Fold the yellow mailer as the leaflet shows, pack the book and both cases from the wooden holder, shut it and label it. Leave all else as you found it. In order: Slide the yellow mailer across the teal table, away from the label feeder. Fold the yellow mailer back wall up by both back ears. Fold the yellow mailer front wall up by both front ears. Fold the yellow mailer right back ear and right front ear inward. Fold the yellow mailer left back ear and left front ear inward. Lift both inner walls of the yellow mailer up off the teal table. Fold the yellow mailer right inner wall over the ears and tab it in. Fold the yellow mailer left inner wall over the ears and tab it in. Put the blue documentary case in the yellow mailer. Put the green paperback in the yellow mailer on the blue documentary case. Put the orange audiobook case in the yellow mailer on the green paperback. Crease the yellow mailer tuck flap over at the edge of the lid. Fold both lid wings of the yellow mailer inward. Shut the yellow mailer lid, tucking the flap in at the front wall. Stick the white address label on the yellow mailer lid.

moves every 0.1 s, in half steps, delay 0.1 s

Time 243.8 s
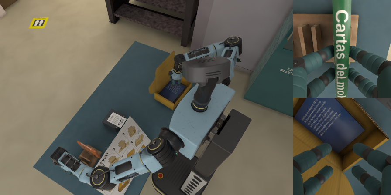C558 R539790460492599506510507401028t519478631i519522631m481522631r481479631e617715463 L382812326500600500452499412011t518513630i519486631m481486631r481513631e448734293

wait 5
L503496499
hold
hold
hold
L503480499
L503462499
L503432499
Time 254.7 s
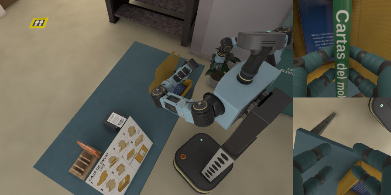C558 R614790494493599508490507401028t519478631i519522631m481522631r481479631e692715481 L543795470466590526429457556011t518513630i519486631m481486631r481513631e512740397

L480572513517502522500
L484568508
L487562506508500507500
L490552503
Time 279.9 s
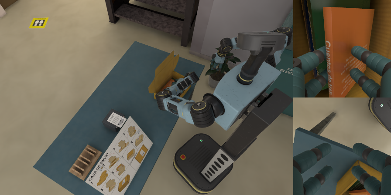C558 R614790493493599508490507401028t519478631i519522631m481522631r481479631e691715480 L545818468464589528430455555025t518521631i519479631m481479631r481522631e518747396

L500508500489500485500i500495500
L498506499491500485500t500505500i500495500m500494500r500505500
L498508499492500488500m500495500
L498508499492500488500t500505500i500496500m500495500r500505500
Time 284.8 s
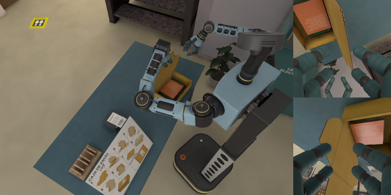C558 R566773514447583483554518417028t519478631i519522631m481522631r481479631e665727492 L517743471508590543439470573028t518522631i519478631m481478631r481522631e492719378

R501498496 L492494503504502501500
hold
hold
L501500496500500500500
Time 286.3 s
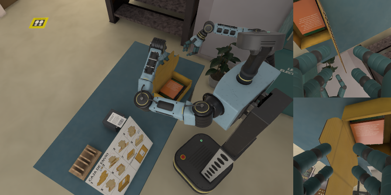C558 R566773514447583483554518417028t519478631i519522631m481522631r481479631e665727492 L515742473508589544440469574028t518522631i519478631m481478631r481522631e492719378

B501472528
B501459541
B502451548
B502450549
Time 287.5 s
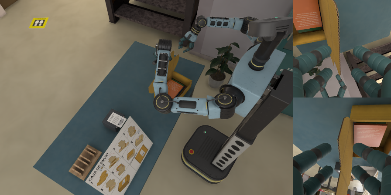C558 R559773522452583473570518430028t519478631i519522631m481522631r481479631e661727522 L517742471499589545426469559028t518522631i519478631m481478631r481522631e515719375

hold
hold
hold
hold
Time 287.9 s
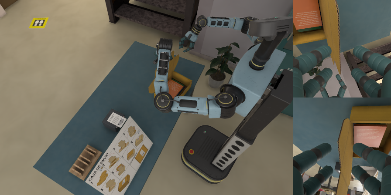C558 R559773523451583472569518430028t519478631i519522631m481522631r481479631e661727522 L518742472499590545426469560028t518522631i519478631m481478631r481522631e516719375

L501518492
L504538491
L504556489
L505558487
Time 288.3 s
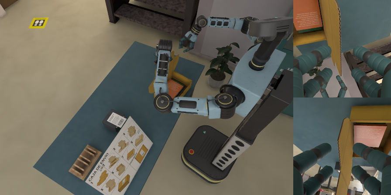C558 R559773523451583472570518430028t519478631i519522631m481522631r481479631e661727522 L518746471498589545426469559028t518522631i519478631m481478631r481522631e516721373

L504542489
hold
hold
hold
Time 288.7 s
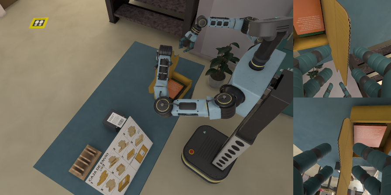C558 R559773523451583473570518430028t519478631i519522631m481522631r481479631e661727522 L519752470499589545426469559028t518522631i519478631m481478631r481522631e516724371

L501500498
hold
L499506504500498500500t500499500i500503500m500502500r500497500
L495520513t500496499i500508498m500507498r500492498
L494536521503496499500t500499500i500502500m500502500r500498500
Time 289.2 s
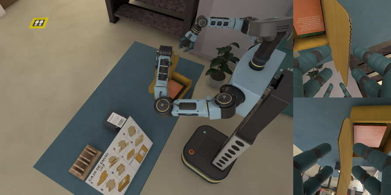C558 R559773523451583473570518430028t519478631i519522631m481522631r481479631e661727522 L518753470498589545426469559026t518522631i519479631m481479631r481521631e516724372

L496548526t500496499i500506498m500506498r500494498
L498550527t500501500i500500501m500500501r500499500
L500544522t500497500i500505499m500505499r500495499
L500532515t500501501i500500501m500499501r500500501
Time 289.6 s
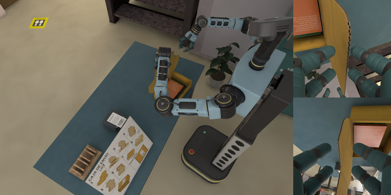C558 R559773523451583473570518430028t519478631i519522631m481522631r481479631e661727522 L518760475498589545425469558019t518519630i519484630m481483630r481516630e517727375

L501518507t500497500i500505499m500505499r500495499
Lt500500501i500497501m500498501r500504501
L501502498
Lt500496500i500503501m500503501r500498501
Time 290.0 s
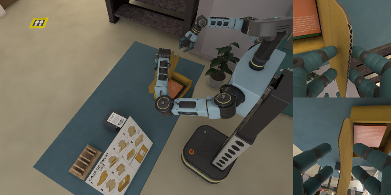C558 R559773523451583473570518430028t519478631i519522631m481522631r481479631e661727522 L518763477498589545425469558015t518518631i519486630m481485630r481514630e518728376

Lt500495500i500504501m500504501r500497501
Lt500495500i500505500r500496500
Lt500495500i500505500m500505500r500495500
Lt500495500i500506500m500506500r500495500
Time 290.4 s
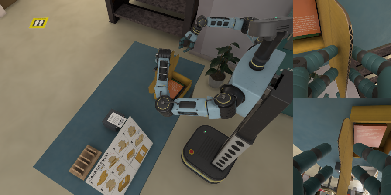C558 R559773523451583473570518430028t519478631i519522631m481522631r481479631e661727522 L517764477498589546424469558009t518513631i519488631m481487631r481513631e518728376

Lt500495500m500506500r500495500
Lt500495500i500500499m500506500r500501500
Li500503499m500502500r500498499
Lt500497499i500508497m500505498r500492497
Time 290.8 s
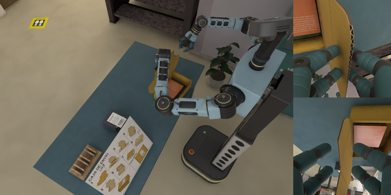C558 R559773523451583473570518430028t519478631i519522631m481522631r481479631e661727522 L517764477498589546424469558002t518508631i519489632m481494632r481512632e518728376

Lt500495497i500514495m500509495r500487495
Lt500493496i500516493m500512493r500485493
hold
hold
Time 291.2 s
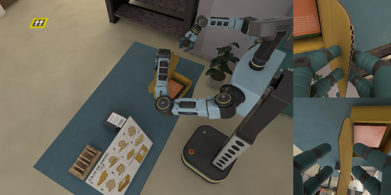C558 R559773523451583472570518430028t519478631i519522631m481522631r481479631e661727522 L518764477498589545424469558000t518507631i519491631m481495630r481510631e518728376

L512502486508500512500m500510495r500486494
L527506476516500524500
L536510469525500534500
L537516467528500537500
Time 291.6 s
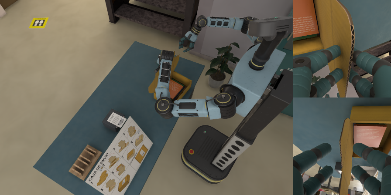C558 R559773523451583472570518430028t519478631i519522631m481522631r481479631e661727522 L520764475489585551428458555000t518507631i519492631m481495630r481510631e517729371

L534524470528500537500
L529530475528502537500
L525538480528502537500
L520544482528502537500
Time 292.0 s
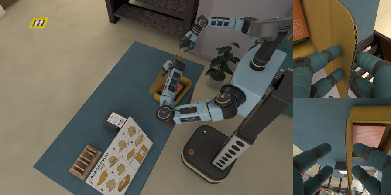C558 R560773523451583473570518430028t519478631i519522631m481522631r481479631e661727522 L525766471473571564439435546000t518508631i519493630m481497629r481511631e519734362

L516550487528500537500
L512554492526500536500
L507552494526500536500
L507546494528500537500m500512494r500488495
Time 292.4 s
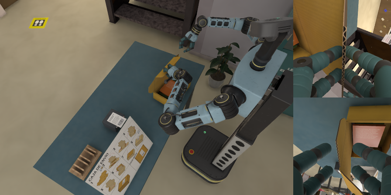C558 R559773523451583472570518430028t519478631i519522631m481522631r481479631e661727522 L527772469460553574455418535000t518509631i519495630m481494631r481508630e522741357

L507542494528500537500r500490496
L505542493529500535500
L501542498529500535500
L498542499529500535500
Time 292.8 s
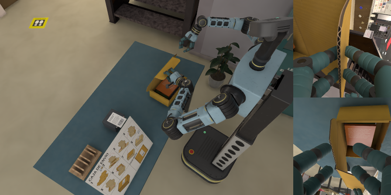C558 R559773523451583473569518430028t519478631i519522631m481522631r481479631e661727522 L527777469451532581473406520000t518509631i519495630m481493631r481507630e527749354

L497540503530500538500
L497536503526500532500m500515492r500491496
L500518500512500513500
L504496495493500491500
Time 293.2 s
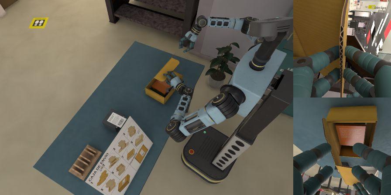C558 R559773523451583473570518430028t519478631i519522631m481522631r481479631e661727522 L526782470447511584490401507000t518509631i519495630m481494631r481508630e532755354

L505476493479500472500
L507468494474500464500
L506464496471500460500
L504462495470500462500
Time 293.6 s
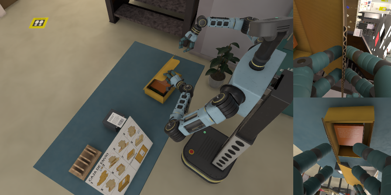C558 R559773523451583472570518430028t519478631i519522631m481522631r481479631e661727522 L527779469449527582476404517000t518508631i519494631m481494630r481509630e530752353

L503462499470502462500e460446518
L500462500470502462500t500494497i500509495m500511494r500492497
L499466502473502465500t500498499i500503498m500504498r500497499
L497472501476502469500t500501500i500499500m500499500r500501500
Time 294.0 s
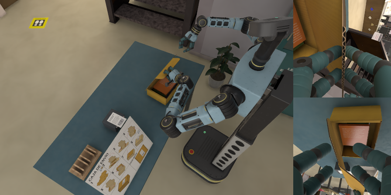C558 R559773523451583473570518430028t519478631i519522631m481522631r481479631e661727522 L527773469459552575456417534000t518509631i519494631m481494630r481509631e523742356

L497476503480500475500t500503500i500497500m500497500r500503500
L495480502485500479500t500505500i500496500m500495500r500505500
L497484501489500485500t500514500i500484500m500485500r500514500
L498490499t500511500i500487500m500487500r500512500
